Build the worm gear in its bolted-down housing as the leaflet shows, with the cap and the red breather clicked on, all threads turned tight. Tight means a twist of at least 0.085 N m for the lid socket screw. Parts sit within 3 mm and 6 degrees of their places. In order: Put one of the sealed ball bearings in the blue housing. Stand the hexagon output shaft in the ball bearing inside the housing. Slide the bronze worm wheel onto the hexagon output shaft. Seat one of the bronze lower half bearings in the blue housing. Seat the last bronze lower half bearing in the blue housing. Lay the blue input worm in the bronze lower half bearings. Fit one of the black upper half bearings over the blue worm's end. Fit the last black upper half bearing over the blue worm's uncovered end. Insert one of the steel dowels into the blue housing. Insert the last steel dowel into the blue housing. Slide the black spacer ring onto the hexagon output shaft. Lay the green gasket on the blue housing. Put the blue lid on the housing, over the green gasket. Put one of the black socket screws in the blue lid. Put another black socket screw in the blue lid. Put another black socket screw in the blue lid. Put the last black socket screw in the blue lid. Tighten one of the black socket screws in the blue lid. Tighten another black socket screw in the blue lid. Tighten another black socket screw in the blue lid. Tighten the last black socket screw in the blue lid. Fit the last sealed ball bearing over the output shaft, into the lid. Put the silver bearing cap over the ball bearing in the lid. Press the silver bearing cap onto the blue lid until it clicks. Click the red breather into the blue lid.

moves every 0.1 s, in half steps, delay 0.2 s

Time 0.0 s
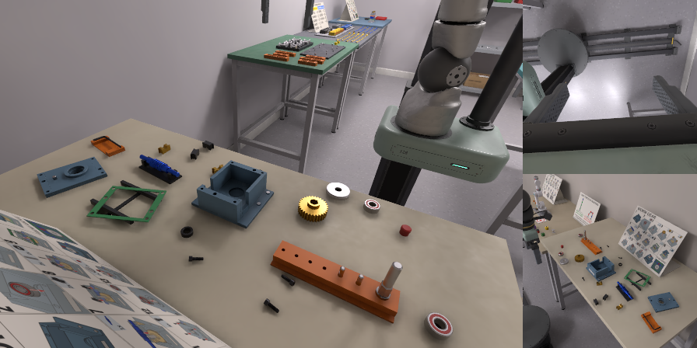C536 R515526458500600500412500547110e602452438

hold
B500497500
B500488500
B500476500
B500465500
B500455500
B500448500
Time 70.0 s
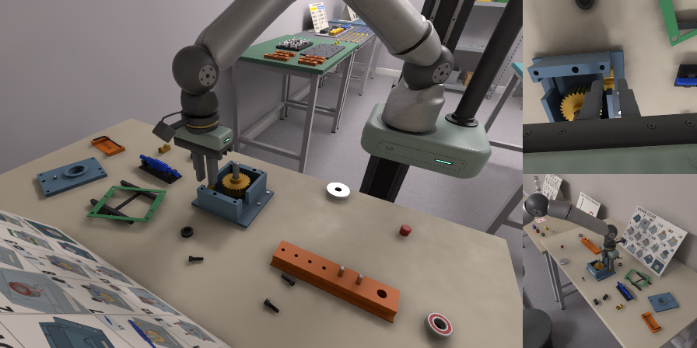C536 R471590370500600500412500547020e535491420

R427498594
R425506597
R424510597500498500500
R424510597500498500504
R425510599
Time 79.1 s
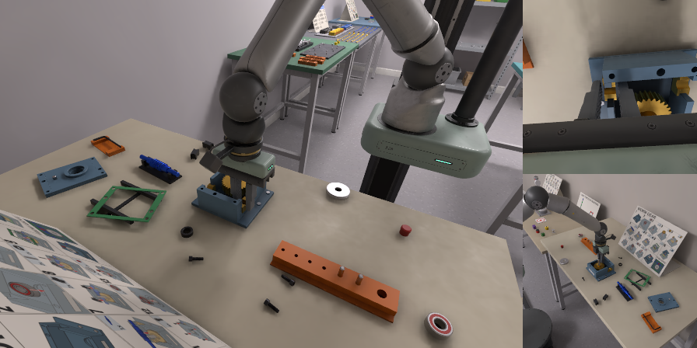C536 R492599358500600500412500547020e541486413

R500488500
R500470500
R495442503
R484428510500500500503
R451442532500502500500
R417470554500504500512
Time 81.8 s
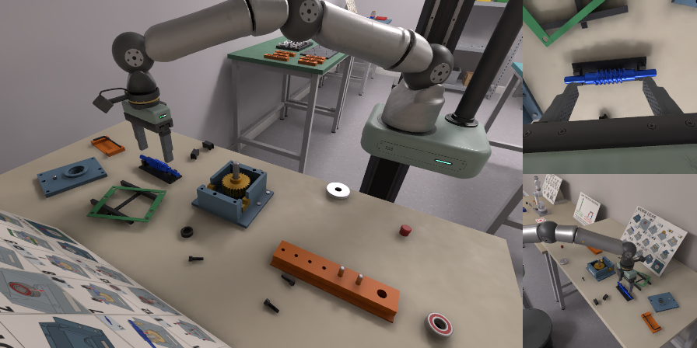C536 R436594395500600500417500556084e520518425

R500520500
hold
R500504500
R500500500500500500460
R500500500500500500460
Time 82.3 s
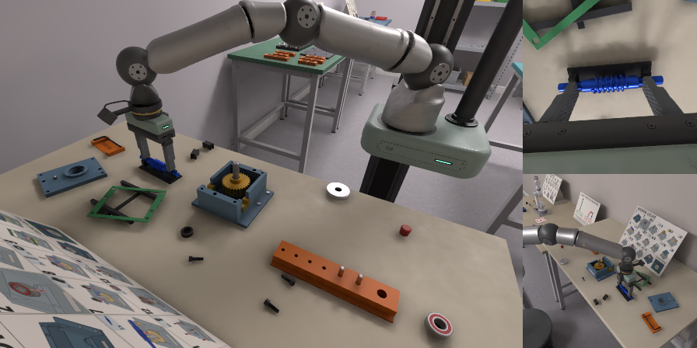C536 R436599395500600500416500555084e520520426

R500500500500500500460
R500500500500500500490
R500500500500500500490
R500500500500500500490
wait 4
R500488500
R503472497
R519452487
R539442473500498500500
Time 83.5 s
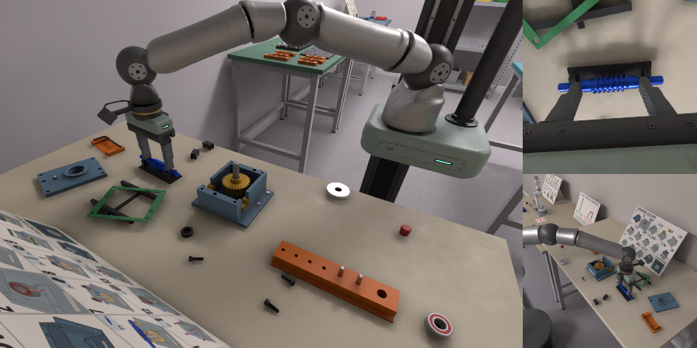C536 R436598395500600500416500555074e520520426

R566452454500496500500e535416503
R590470439500494500500e542410499
R600476432500494500500e546416490
R599476432501494498500e546430483
R598478433501494498500e544442481
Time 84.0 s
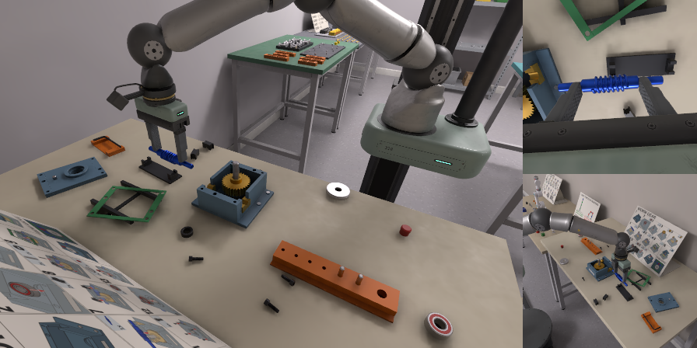C536 R453586384499600500415499552074e530496425

R596480433500494500500
R587488440500494500500
R568500453
R539516473499498497500
R514526490
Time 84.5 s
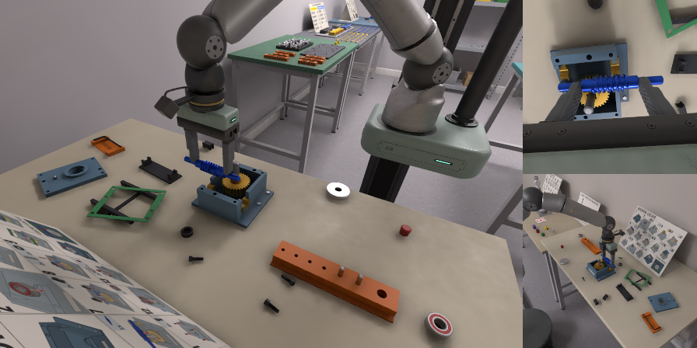C536 R477581367499600500412499548074e540484420

R503522499
R500512500
R500506500
hold
hold
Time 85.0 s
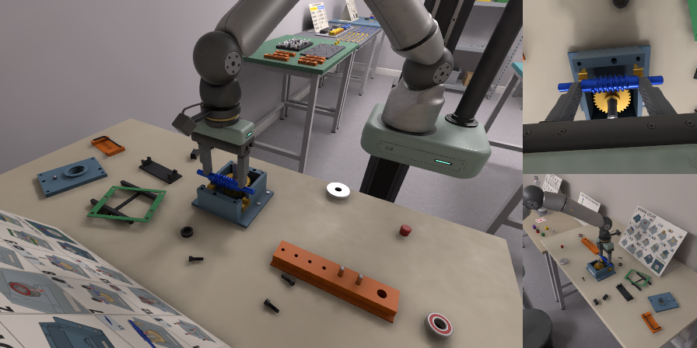C536 R482586364500600500412500547074e541484418

hold
R500506500
R500516500
R500526500
R500530500
R500526500
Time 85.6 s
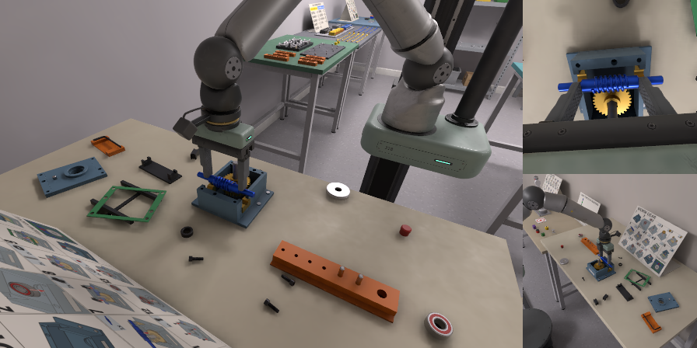C536 R482588364500600500412500547074e540485418

R500516500
R500510500
R502508501
hold
R500500500
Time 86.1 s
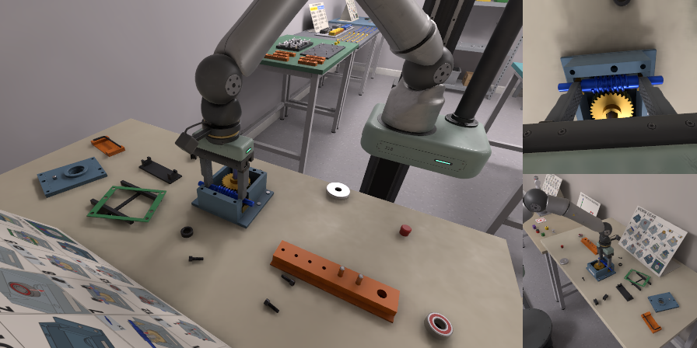C536 R482594364500600500412500547074e538488417

hold
hold
R500500500500500500510
R500500500500500500507
hold
hold
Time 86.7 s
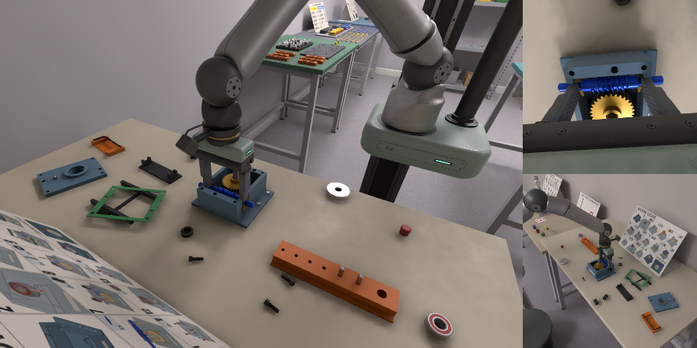C536 R482595364500600500412500547084e538488417

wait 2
R500488500
R500470500
R499444504500498500500
R496428513500492500500
R486434544500472500500
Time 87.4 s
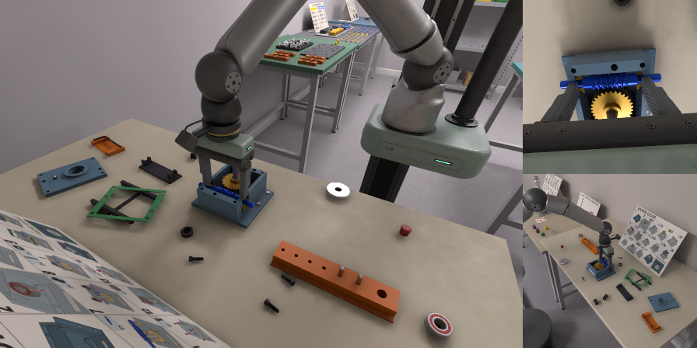C536 R482592364500600500412500547081e539487417

R475454576502450501491e502480564
R470482596500438500500
R467504605500432500484
R467514607500430500500
R466516609500430500491
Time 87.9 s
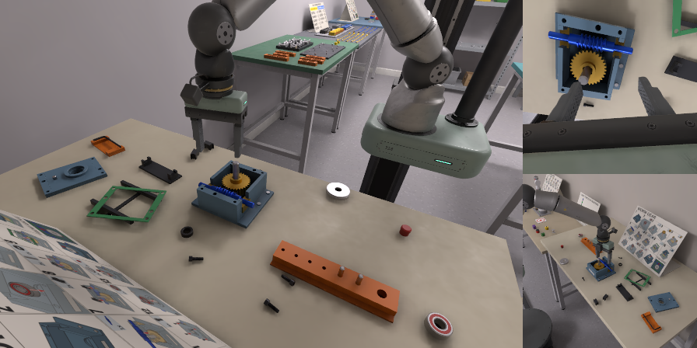C536 R478578379500600500401500514072e542480430

R466514609500430500500
R467514607500430500490
R467514607500432500500
R469518601502434501491
R475534580502448501500
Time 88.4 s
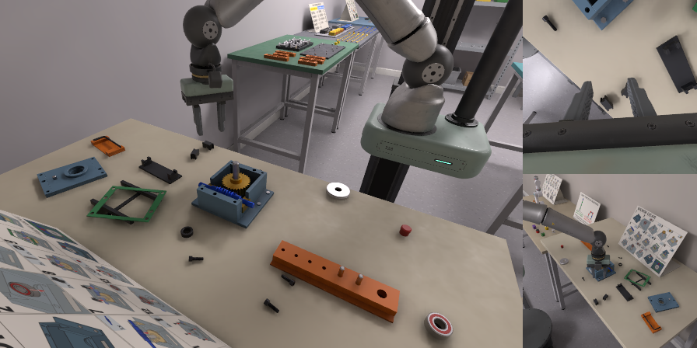C536 R468581409500600499414499449044e539483451

R482548553500464500496
R491546527500480500500
R497536509e488522511
R500524500
R500514500
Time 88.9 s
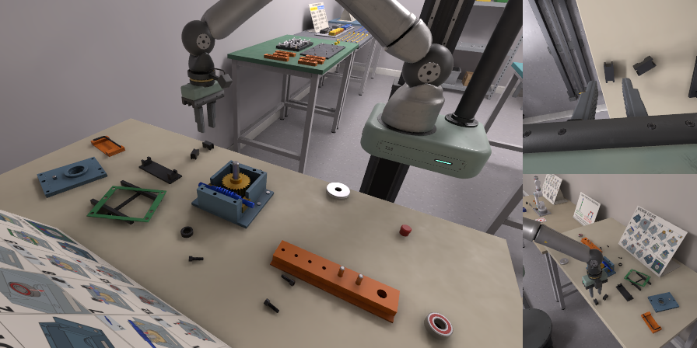C536 R462591428500600500443500418031e535491463

R500504500
hold
R500500500
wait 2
R500508500
R500518500
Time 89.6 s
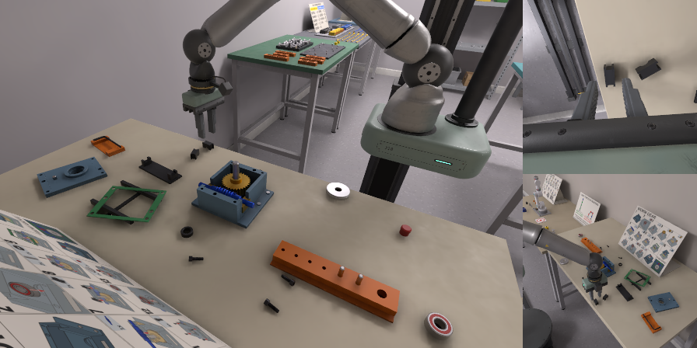C536 R462595428500600500443500418031e534493464

R500528500
R500534500
R500530500
R500520500
R500510500
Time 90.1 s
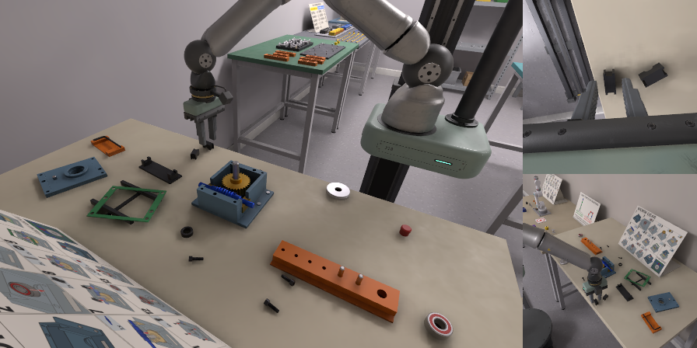C536 R462601428500600500443500418031e532496463

hold
hold
R500500500500500500469
hold
hold
hold
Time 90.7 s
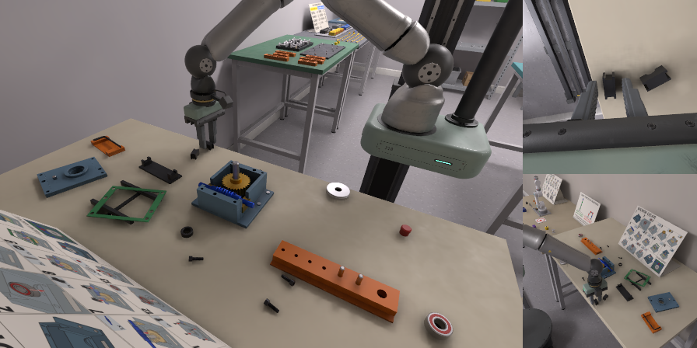C536 R462603428500600500443500418019e531497463

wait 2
R500486500
R501472496500504500500
R505458478500516500500
R507450454500532500500
R512458426500550500500
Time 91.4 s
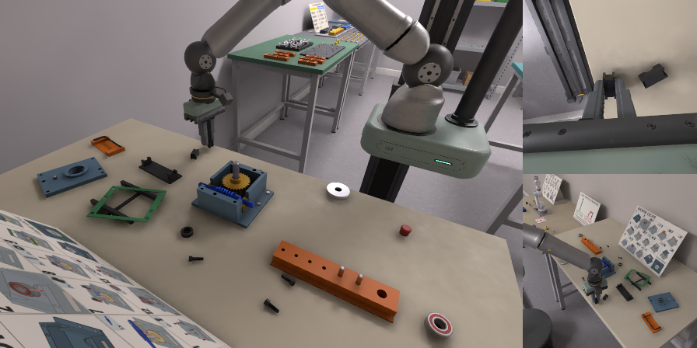C536 R462600428500600500442500419014e532496463

R516470408501564498500
R516476400501570498500
R517476398500570500500e504486432
R517476398500570500500
R516478400500572500500
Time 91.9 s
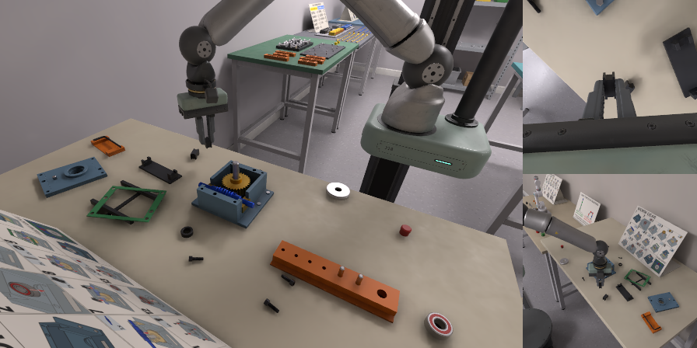C536 R466590407500600500410500457014e534488448

R516478400500572500500
R518478403500568500500
R516486413500562500500
R513498430499550502500
R505516460499530502500
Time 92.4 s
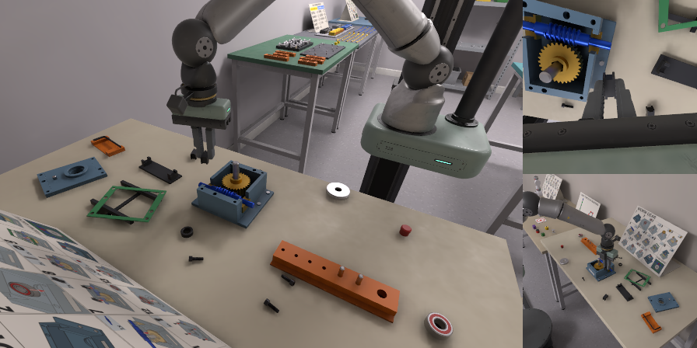C536 R471583377500600500404500529014e537487424

R501526484500512500500
R501524496
R502514501
R499506502
hold
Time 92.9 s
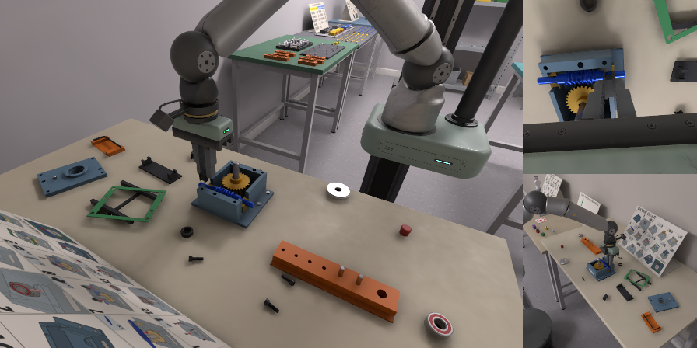C536 R472588369500600500412500547014e536489419

R500500500
hold
hold
R500504500
R500506500
hold
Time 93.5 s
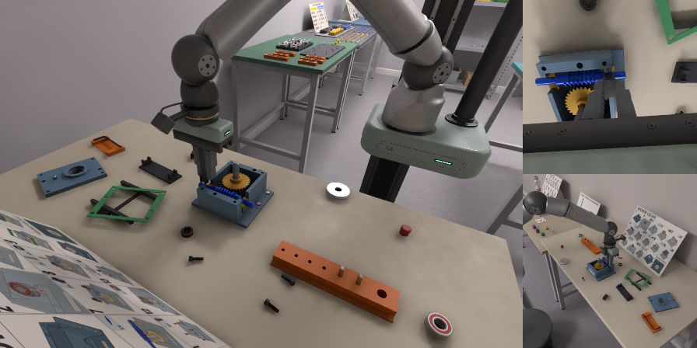C536 R472588369500600500412500547014e536489419

hold
R500500500
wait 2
R500502500
hold
R500504500
R500506500
hold
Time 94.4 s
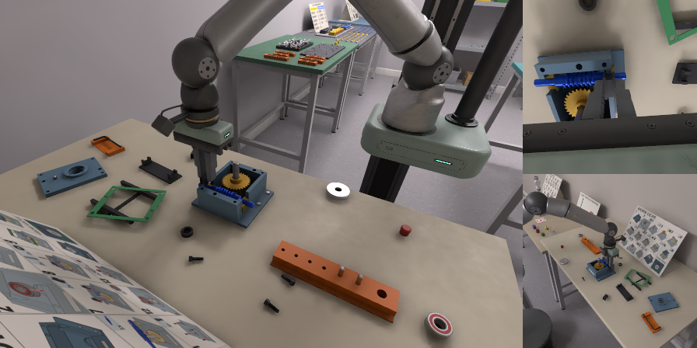C536 R472589369500600500412500547014e536490419

hold
hold
R500508500
R500518500
R500520500
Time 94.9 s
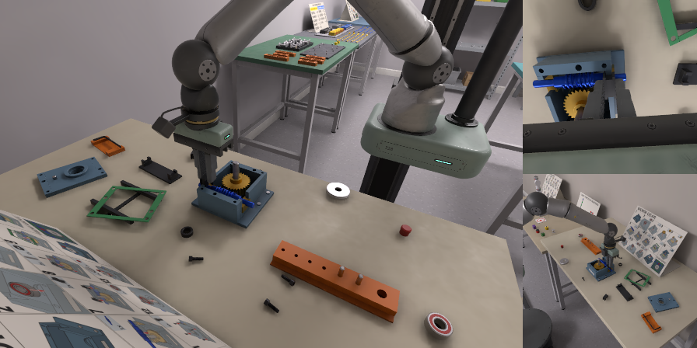C536 R472590369500600500412500547014e536490419

R500514500
R500506500
hold
R500500500
hold
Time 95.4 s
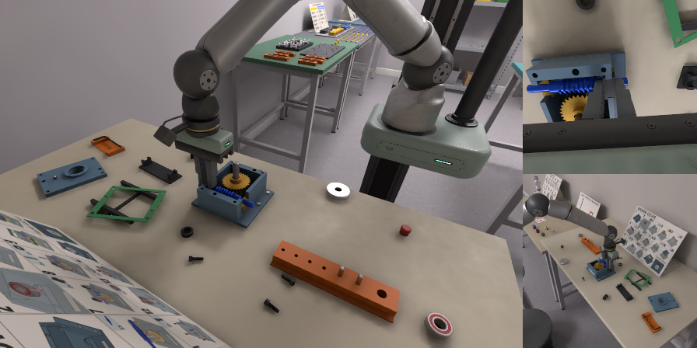C536 R472594369500600500412500547014e535492418

R500500500500500500510
R500500500500500500507
hold
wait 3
R500488500
R499474502
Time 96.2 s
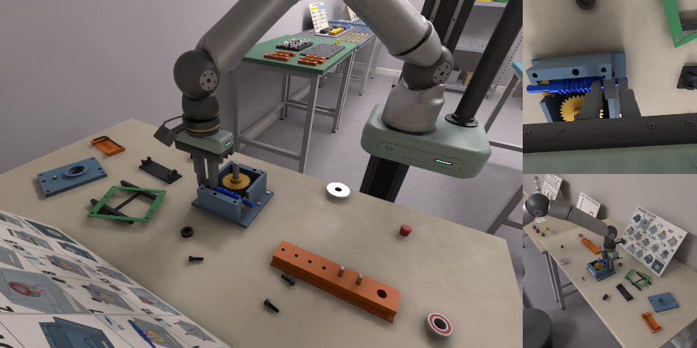C536 R472594369500600500412500547021e535492418

R493458515500498500500
R487452534500492500500e506482532
R476468566500484500500e498488550
R465496594500478500504
R461510605501476498500
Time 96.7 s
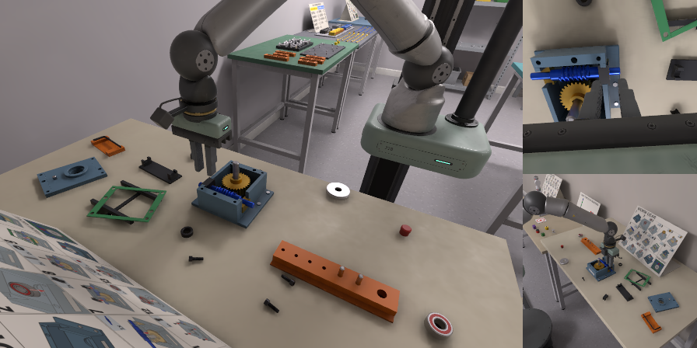C536 R470584375499600500410499543021e536488425

R460510607501474498506
R460510609500474500500
R462512603500476500503
R468520584500480500500
R475528561500486500500
